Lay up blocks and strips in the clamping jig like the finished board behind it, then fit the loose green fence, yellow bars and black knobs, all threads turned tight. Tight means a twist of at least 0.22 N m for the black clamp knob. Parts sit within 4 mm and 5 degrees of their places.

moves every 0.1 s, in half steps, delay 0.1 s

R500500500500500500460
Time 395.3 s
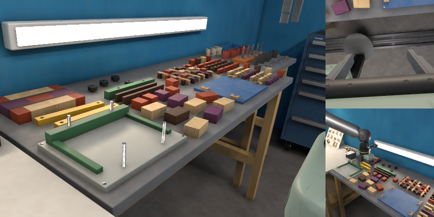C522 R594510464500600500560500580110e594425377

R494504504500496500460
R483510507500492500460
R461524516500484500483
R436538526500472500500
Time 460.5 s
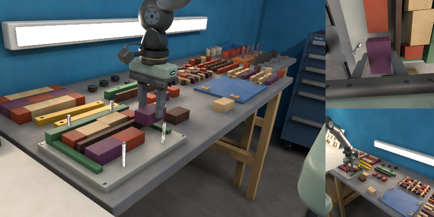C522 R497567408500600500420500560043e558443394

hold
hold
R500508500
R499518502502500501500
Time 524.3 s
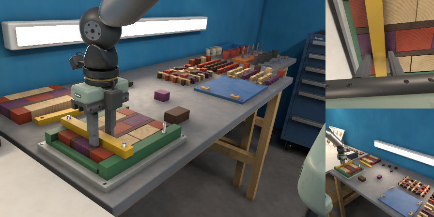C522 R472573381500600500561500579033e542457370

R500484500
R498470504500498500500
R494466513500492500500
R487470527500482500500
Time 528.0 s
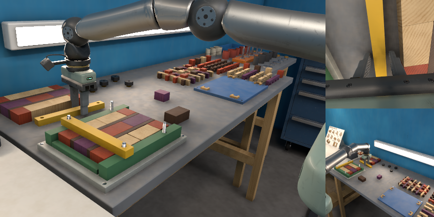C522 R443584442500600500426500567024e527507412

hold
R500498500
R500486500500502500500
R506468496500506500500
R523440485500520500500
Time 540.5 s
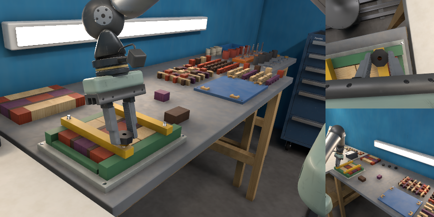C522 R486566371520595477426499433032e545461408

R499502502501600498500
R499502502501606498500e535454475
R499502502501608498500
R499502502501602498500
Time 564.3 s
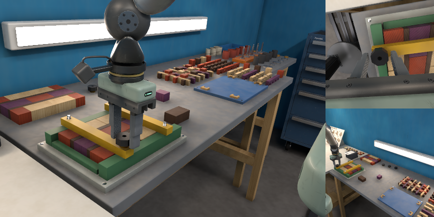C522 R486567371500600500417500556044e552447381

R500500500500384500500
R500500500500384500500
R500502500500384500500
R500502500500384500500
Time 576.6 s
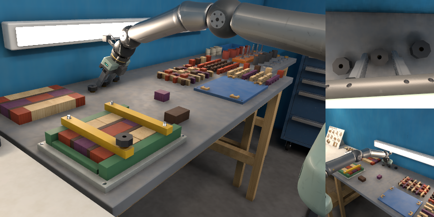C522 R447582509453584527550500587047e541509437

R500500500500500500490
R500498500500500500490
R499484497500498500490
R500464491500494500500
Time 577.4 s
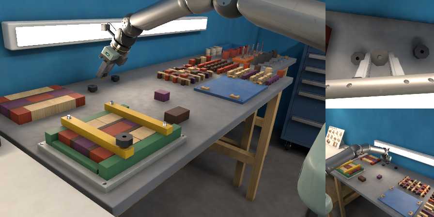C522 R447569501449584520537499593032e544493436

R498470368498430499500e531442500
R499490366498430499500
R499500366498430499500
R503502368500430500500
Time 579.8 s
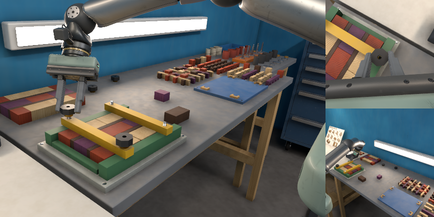C522 R449565398499584445400501503032e536489421

R499506502502522501500
R499504502500544500500
R497504501500566500500
R497504501501582498500
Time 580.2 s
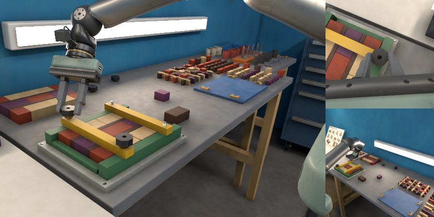C522 R449566398489584446402500520032e539484423

R498504504501578498500
R498504504500564500500
R499504502500536500500
R499504502501512498500
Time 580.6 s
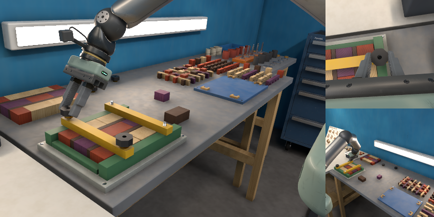C522 R449566398462584460428500569032e547468421

hold
hold
R501504503500500500512
hold
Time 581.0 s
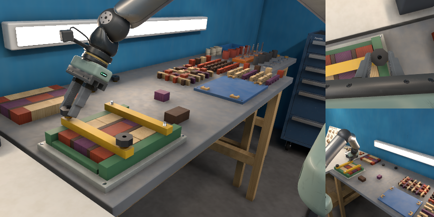C522 R449566398461584462431500573032e547467420

hold
hold
R499500497501496498500
R498500499503478499500
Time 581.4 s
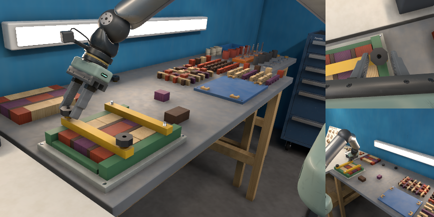C522 R449566398461584462431500573044e547467421

R500500500504454497500
R502500501510432494500e464550496
R500502500517416493500
R501502498528408494500
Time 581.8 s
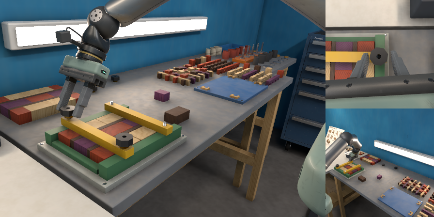C522 R449566398476586456412500547044e543474421

R502504501535408497500
R503502499538408503500
R503502499540408509500
R502500501535408515500
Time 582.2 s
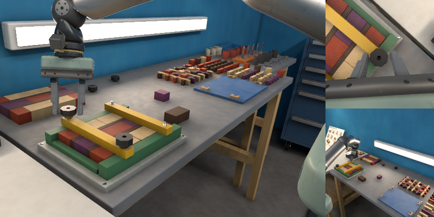C522 R449567398505596472403499478044e533484411

R502500501527406518500
R502500501518406518500
R501502498511408514500
R500500500505408507500
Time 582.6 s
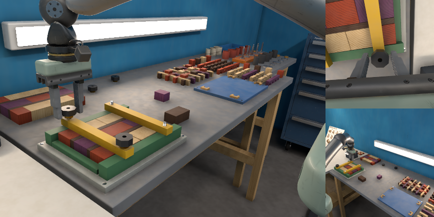C522 R449567399504600496435500424044e533479406

R499500502501414503500
R500500500500448500500
R500502500500482500460
R499500497498498499460
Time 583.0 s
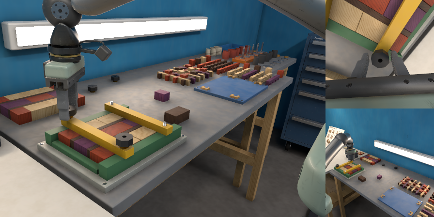C522 R449567399500600501496501400044e534478408

R500500500498502499467
hold
R500500500500508500500
R500500500500550500500
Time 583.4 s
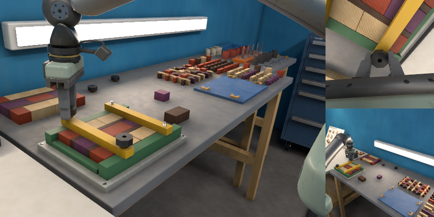C522 R449567399500600500497500400032e534479408

R500500500500594500500
R500500500500612500500
R500500500500616500500
R500500500499618502500
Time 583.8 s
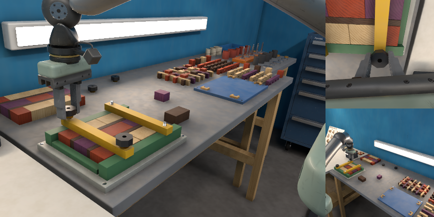C522 R449567399500600500451500413032e534477405

R500500500499616502500
R500500500499616502500
R500500500499616502500
R502500501499618502500
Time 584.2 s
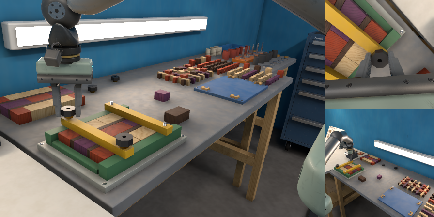C522 R449567398500600500400500495032e533475399

R502500501500618500500
R502500501500616500500
R502500501500616500500
R502500501500616500500
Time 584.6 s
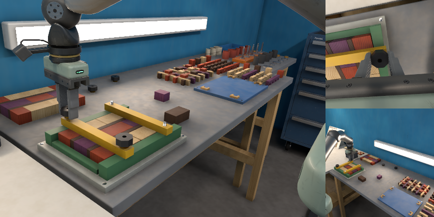C522 R449567398500600500434500575032e532473393

R502500501500618500500
R502500501500618500500
R502500501500616500500
R502500501500616500500
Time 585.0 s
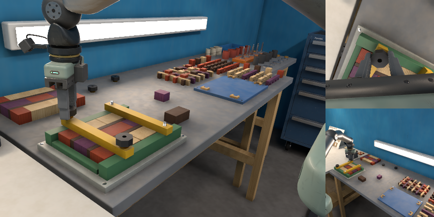C522 R449567399500600500518500598032e532473387

R503498499500616500500
R503498499500616500500
R503498499500616500500
R503498499500618500500
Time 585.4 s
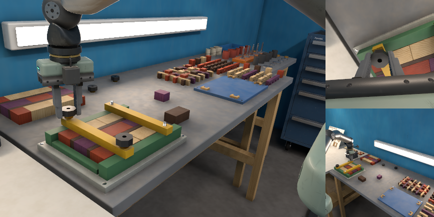C522 R449567399500600500588500548032e531473381

R501498498500618500500
R501498498500616500500
R500498500500616500500
R500498500500616500500
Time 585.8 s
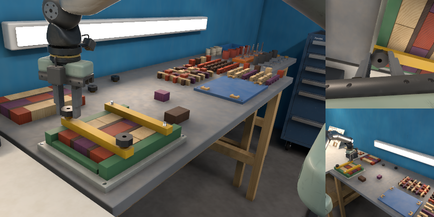C522 R449567399500600500592500461032e530475375

R500498500500616500500e496512467
R500498500500616500500
R500498500500608500500
R500498500500568500500
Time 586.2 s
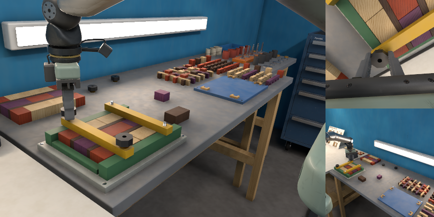C522 R449567399500600500527500404032e529477369

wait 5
R500496500
hold
hold
R500496500500500500512
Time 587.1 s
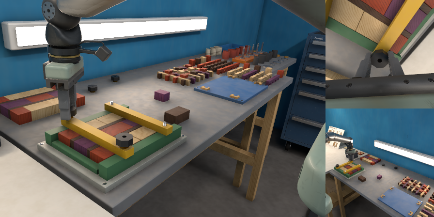C522 R449567399500600500498500400032e529478367

hold
hold
hold
R502502501500474500500
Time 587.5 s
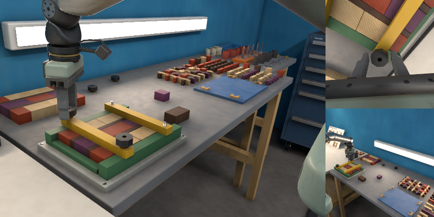C522 R449566399500600500498500400044e529478367

R502502501500426500500
R500500500500394500500
R500498500500384500500
R500498500500382500500
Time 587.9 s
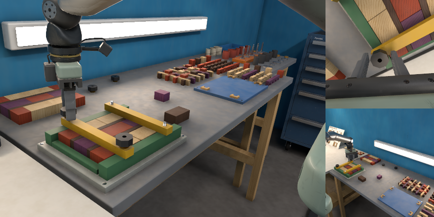C522 R449567399500600500554500416044e529476370

R500500500500384500500
R498500499500384500500
R500500500500384500500
R500500500500384500500
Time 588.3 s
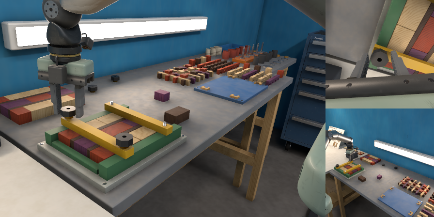C522 R449567399500600500600500490044e530474376

R500500500500384500500
R500500500500384500500
R500500500501382498500
R500500500501382498500
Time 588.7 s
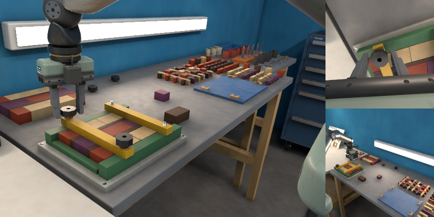C522 R449567399500600500570500572044e531473382

R500500500500384500500
R502500501500384500500
R502500501500384500500
R500500500500384500500e503502521
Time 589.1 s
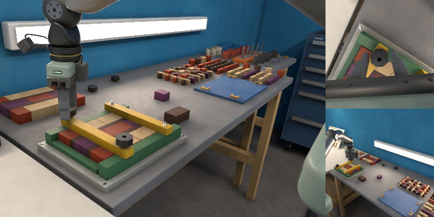C522 R449567399500600500487500599044e532472389

R500500500500384500500
R499500497500384500500
R500500500500384500500
R500500500500382500500
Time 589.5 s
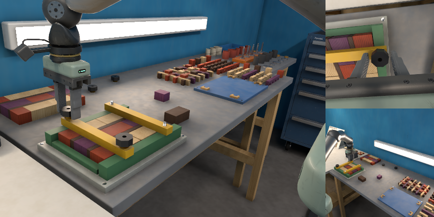C522 R449567399500600500415500552044e533473394

R500500500500382500500
R500500500500384500500
R500500500500384500500
R500500500500384500500
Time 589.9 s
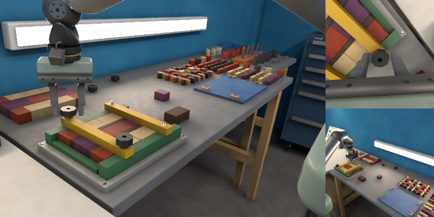C522 R449566398500600500406500466044e534475401

R500500500500384500500
R500502500500384500500
R500502500500384500500
R500500500500410500500
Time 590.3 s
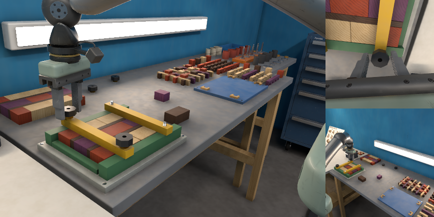C522 R449567399500600500468500405044e534477406

R500500500500458500500
R500500500500490500460
R500500500500500500460
R500500500500502500467
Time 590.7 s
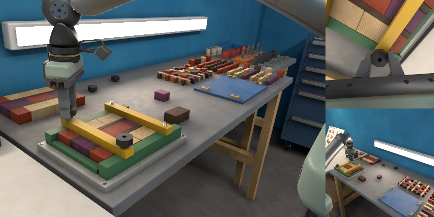C522 R449567399500600500498500400033e534479409

hold
R500500500500528500500
R500500500500574500500
R500500500500606500500
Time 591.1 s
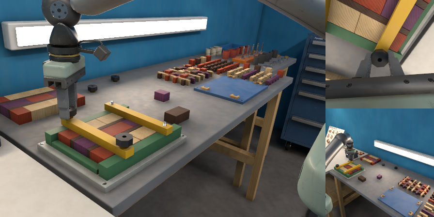C522 R449567399500600500481500402032e534478408

R500500500500616500500
R502500501500616500500
R502500501500616500500
R502500501500618500500
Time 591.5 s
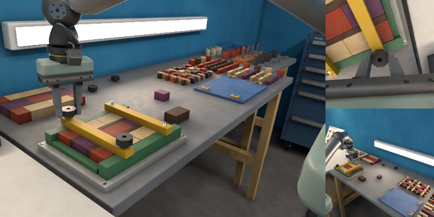C522 R449567399500600500412500452032e534476403

R502500501500618500500
R502500501500616500500
R502500501500616500500
R502500501500616500500
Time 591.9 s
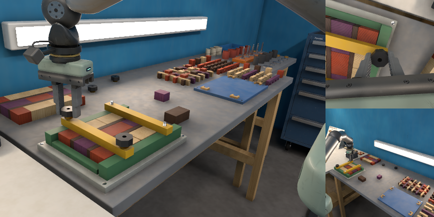C522 R449567398500600500408500539032e533474397

R502500501500618500500
R502500501500618500500
R502498501500616500500
R502498501500616500500
